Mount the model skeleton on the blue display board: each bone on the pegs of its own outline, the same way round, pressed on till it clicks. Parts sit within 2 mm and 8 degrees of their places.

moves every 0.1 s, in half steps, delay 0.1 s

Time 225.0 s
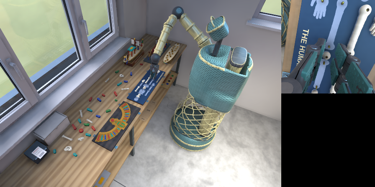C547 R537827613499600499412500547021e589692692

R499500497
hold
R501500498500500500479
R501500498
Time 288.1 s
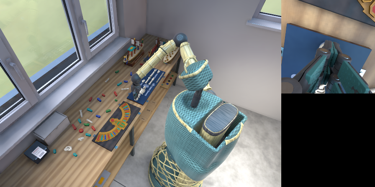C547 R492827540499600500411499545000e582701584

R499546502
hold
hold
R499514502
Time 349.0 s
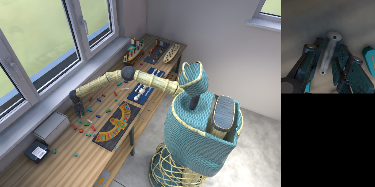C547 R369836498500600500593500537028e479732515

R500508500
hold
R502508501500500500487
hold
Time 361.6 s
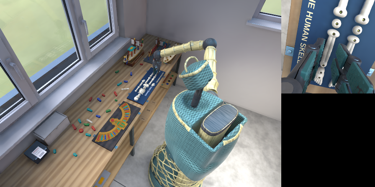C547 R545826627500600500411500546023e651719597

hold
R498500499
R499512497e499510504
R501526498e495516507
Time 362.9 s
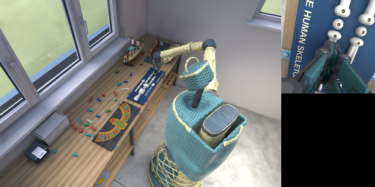C547 R545831627499600500411499546000e650722598

R484456490501508498500e498478493
R468436478500516500540
R444448461500524500540
R424470452500528500540
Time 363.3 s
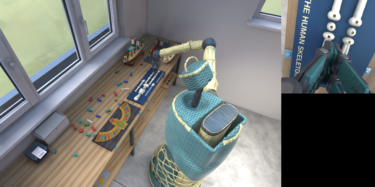C547 R541823625500600500414500551000e648718597

R412486443500530500540e418472496
R409494440500530500519e414480497
R409498440500530500500e408482495
R406498441500530500500e406482490
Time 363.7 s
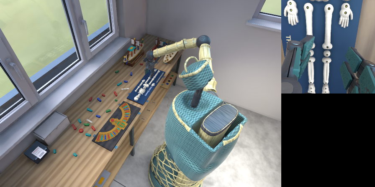C547 R524819614500600500428500569060e632711596

R407500439500530500500e405484485
R407500439499530502500e409486482
R409500440499528502500e407488480
R409500440499528502500e409490476
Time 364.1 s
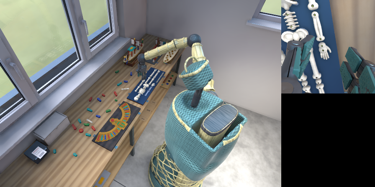C547 R503819601500600500445500584060e611708593

R409500440499530502500e408494473
R411500441500530500500e409496470
R416500445500528500500e414496467
R421500448499524502500e422500468
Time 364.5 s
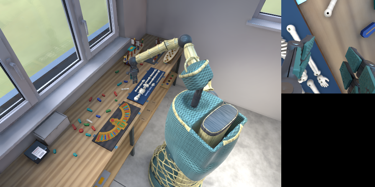C547 R483819588501600500465500594060e590706587

R434506458499520502500e435504473
R452514468500516500500e448508479
R467518480500512500500
R479514486499506502500
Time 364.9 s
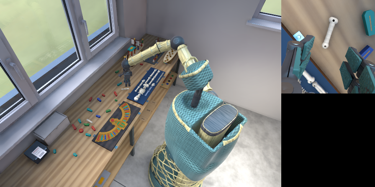C547 R469820579501600500481500598060e575707581

R491506495
hold
R500500500
hold
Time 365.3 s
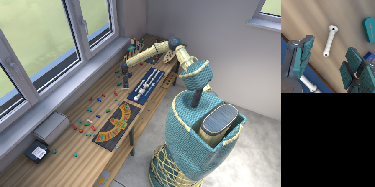C547 R466822577500600500483500599060e572708580

R500502500
R496512499
R492522497500498500473
R492532497
R494538500502496501469
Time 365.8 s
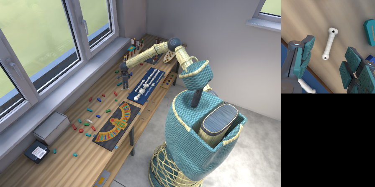C547 R465826577500600500482500598050e571709580

R496538499e486522504
R498536499500500500500e489526507
R500530500
R500524500
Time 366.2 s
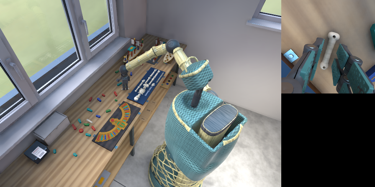C547 R464834577500600500481500598027e568714581

R500514500
R500510500
hold
hold
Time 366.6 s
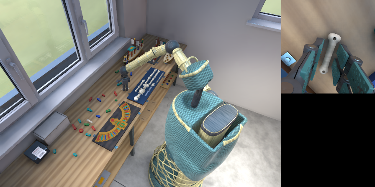C547 R464836577500600500481500598027e567716581

R500506500500500500490
R500506500500500500490
R500506500500500500490
R500504500500500500494
hold
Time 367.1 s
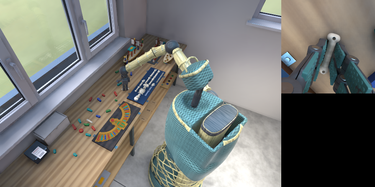C547 R464836577500600500481500598018e567716581

hold
R500502500
R500492500
R500476500
R501452498
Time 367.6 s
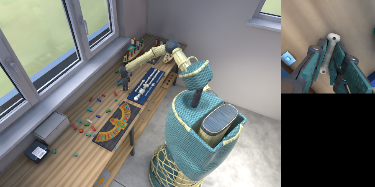C547 R464836577500600500481500598017e567715581

R501442498e518472498
R500462500500500500500
hold
R500500500
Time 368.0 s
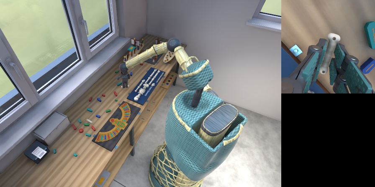C547 R464827577500600500481500598017e570710580

hold
hold
hold
hold
R500500500
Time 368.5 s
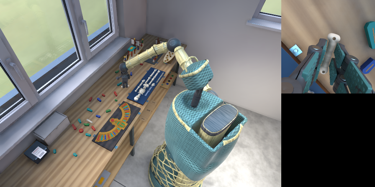C547 R464827577500600500481500598017e570710580

hold
hold
R510492497500514500500
R521482495500528500500
R526474492500534500500
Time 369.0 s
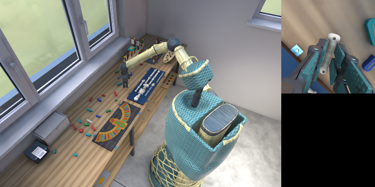C547 R466826577500600500489500599017e570709580

R526476492500536500500e520468492
R527480490500538500500
R529482491500538500500
R531486490498538499500
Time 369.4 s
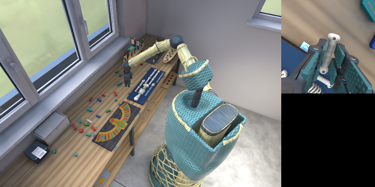C547 R472821575500600500516500599017e574701578

R531490490498538499500
R532496492500536500500e517472489
R533498491501536498500e516474491
R536498489501538498500
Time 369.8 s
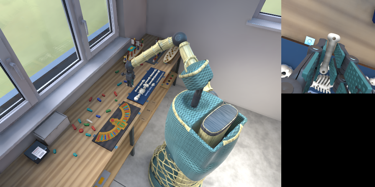C547 R479819573500600500543500590017e578694575

R536500489498538499500
R536500489498536499500
R535500491500536500500
R536498489500538500500
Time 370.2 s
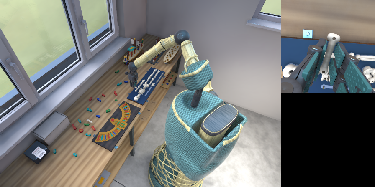C547 R487819571500600500567500574017e581688572

R534498489500538500500e511472481
R533498491501538498500e510474482
R535500491499538497500e507474479
R536500489498536499500e508470477
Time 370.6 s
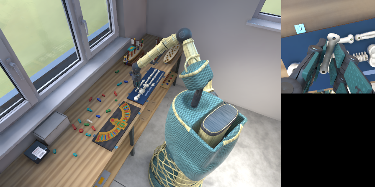C547 R494819569500600500585500552017e583681567

R534500489500536500500e507472475
R536498489500538500500e505472474
R536500489500538500500e505472474
R533498491500538500500e503472473
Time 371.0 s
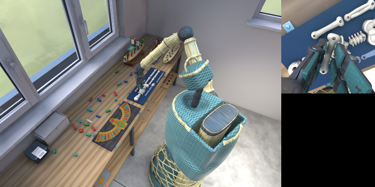C547 R502819567500600500597500526017e585675562

R536500489499538497500e502474471
R536498489501536498500e502474471
R536500489500536500500e502476471
R533500491500538500500e502476471
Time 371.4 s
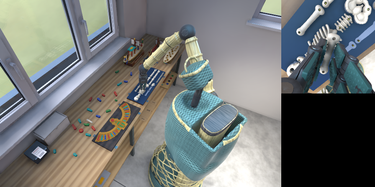C547 R510819564500600500600500498017e585669556

R533500491500538500500e499478472
R531502492500536500500
R529506491498536499500
R522514493499536497500
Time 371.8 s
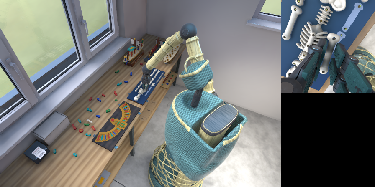C547 R517819562500600500595500470017e585664549

R514518496501532498500
R507520498500520500500
R503516497500508500500
R503508499500502500500
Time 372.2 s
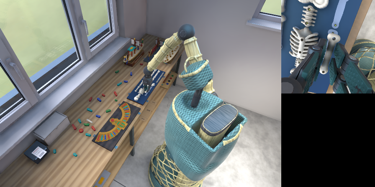C547 R519823562500600500588499452017e581663545

hold
hold
R500500500
R500502500
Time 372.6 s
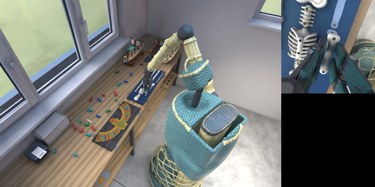C547 R520824561500600500588500452017e580663545

R498514499
R498526499
R498528499
R500522500
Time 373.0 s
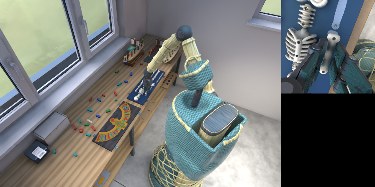C547 R519828561501600500588499452017e577665546

R500514500e495510507
R500508500501498503500e500506506
R500508500
R501508498500500500500
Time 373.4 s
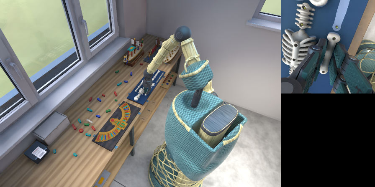C547 R519831562500600500588500453017e575667547

R498508499
R500506500
hold
hold
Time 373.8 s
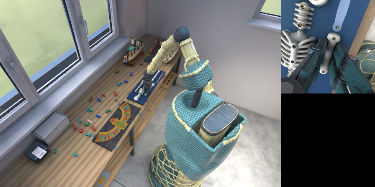C547 R519832562500600500588500452017e574668547

hold
R500500500500500500510
R500500500500500500506
hold
hold
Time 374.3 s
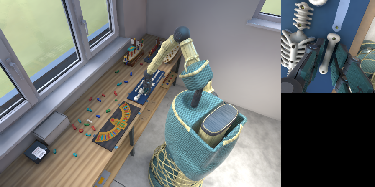C547 R519832562500600500588500452023e574668547

R498488499
R498468499
R501462498
R503476499
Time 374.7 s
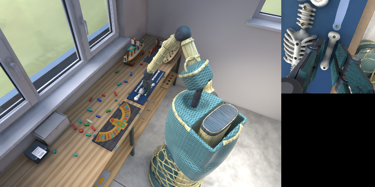C547 R519828562500600500588500452023e576666546

hold
R500500500
R500500500500500500477
hold
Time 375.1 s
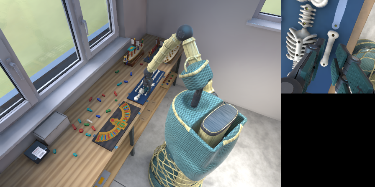C547 R519826561500600500588500452023e578664546

hold
R500500500
hold
R501512498
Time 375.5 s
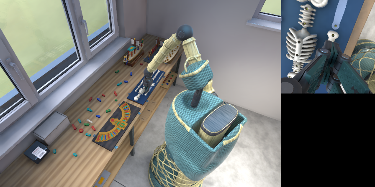C547 R520826561500600500588500452000e578664546

R500526500
R500534500
R500532500
R500534500e477522511
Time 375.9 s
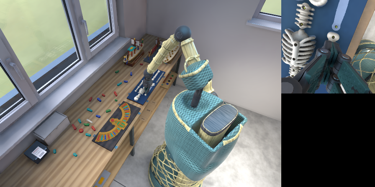C547 R520830561500600500588500453000e575666546

R500542500
R500544500
hold
hold
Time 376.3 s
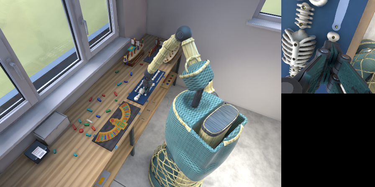C547 R520830561499600499588501453000e576667549

R500514500
R498484499
R485458501503490497500
R468440501503480499540e531482503
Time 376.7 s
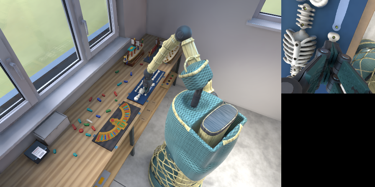C547 R519828562500600500588500453000e577666547

R442452507500472500540e520504522
R416474515500466500540
R401490516500462500540
R398494513500462500520
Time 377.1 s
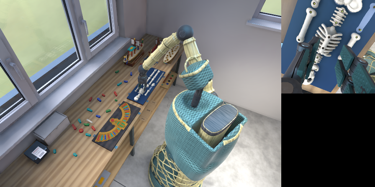C547 R505819564500600500597500474045e580667549

R400498513500464500500e462552535
R399500515499464502500
R399502515499462502500
R398500513501462503500
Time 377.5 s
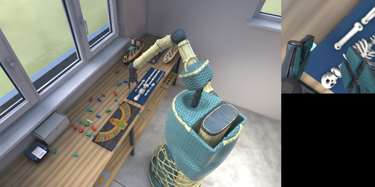C547 R483819567501600500600499502060e571678556

R398500513501464503500
R399500515500464500500e449564518
R401502516500464500500e450566516
R408502514501466503500e451562508
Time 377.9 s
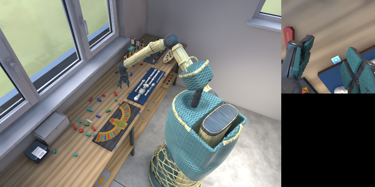C547 R460819570501600499595499530060e560691560

R427502508501474503500
R449500505501484503500
R475500504
R493500502
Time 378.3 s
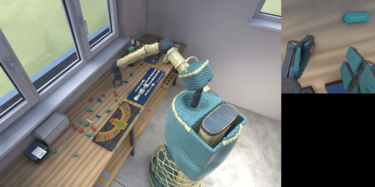C547 R446819573500600500589500546060e551702561

hold
hold
B500500503
B500500513
B500500528
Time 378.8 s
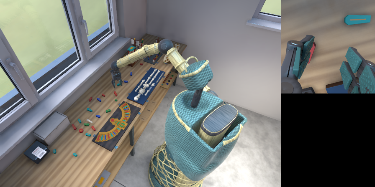C547 R446819572500600500589500546060e550702561

R498500495500498500500 B500500542
R496500494 B500500553
B500500562
R499500497 B500500569
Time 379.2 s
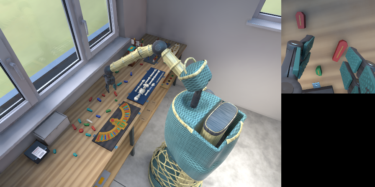C547 R430819553499600500583501556060e535702555

B500500573
R499500497 B500500573
B500500570
B500500564
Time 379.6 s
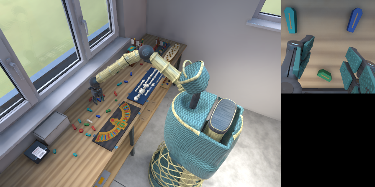C547 R406819515500600500569500573060e509702538

B500500555
R501500503500500500500 B500500544
B500500530
R502498505 B500500515
